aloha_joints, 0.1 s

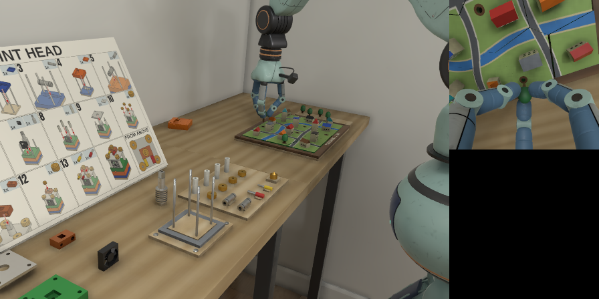R joints 23 35 97 5 41 -66, 465 -206 59, 0 0 -100, 77 64 0, 12, tips 0 -13 146, 13 7 146, -12 7 146. Torso joints 269. Base. Camera 10 850 380, 45 -82 -36, -86 -50 7
[0.403, 0.603, 1.691, 0.088, 0.720, -1.160, 0.08, 0.000, -0.013, 0.146, 0.013, 0.007, 0.146, -0.012, 0.007, 0.146, 0.269, 0.000, 0.000, 0.000]

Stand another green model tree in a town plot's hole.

[0.404, 0.615, 1.688, 0.090, 0.712, -1.167, 0.00, 0.000, -0.008, 0.144, 0.006, 0.004, 0.142, -0.005, 0.003, 0.143, 0.269, 0.000, 0.000, 0.000]
